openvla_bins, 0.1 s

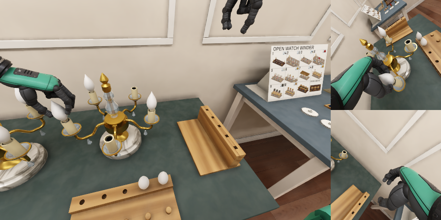R 202 -242 380, -4 76 65, -43 -60 67, 44, tips 15 17 124, 24 76 125, 6 76 125, -10 40 66, -21 39 60. L -318 4 394, -2 76 65, -89 28 -35, 28, tips 16 -25 124, 24 -68 125, 7 -68 125, -9 -40 59, -21 -40 53. Base. Head -14 32. Camera 519, 4 -76 -65

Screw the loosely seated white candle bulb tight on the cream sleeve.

128 128 128 128 128 128 118 128 128 128 128 128 128 128 128 128 128 128 128 128 128 128 127 128 128 129 160 155 36 128 128 128 128 128 128 128 128 128 128 128 128 128 128 128 128 128 128 128 128
